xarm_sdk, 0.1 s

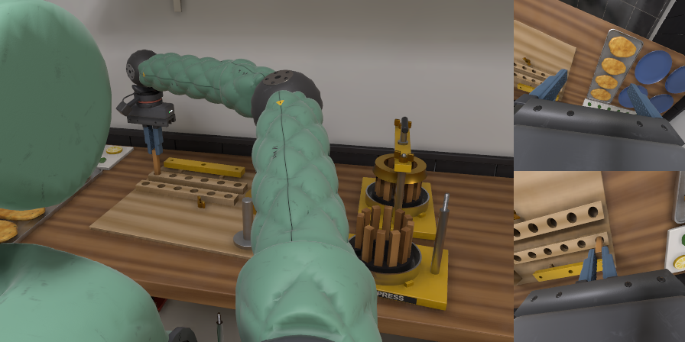R 952 191 93, 0 0 -100, 19 98 0, 11. L 697 377 316, 0 0 -100, 0 100 0, 110. Camera -158 -247 582, 89 14 -43, 15 -99 -2
right.set_servo_cartesian([952.1, 190.6, 93.3, -180.0, -0.1, 169.0])
right.set_gripper_position(85)
left.set_servo_cartesian([696.9, 377.1, 316.2, -180.0, -0.1, 180.0])
left.set_gripper_position(850)

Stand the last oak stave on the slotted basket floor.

right.set_servo_cartesian([952.1, 190.5, 106.3, -180.0, 0.0, 169.0])
right.set_gripper_position(0)
left.set_servo_cartesian([696.7, 377.1, 316.3, -180.0, -0.1, 180.0])
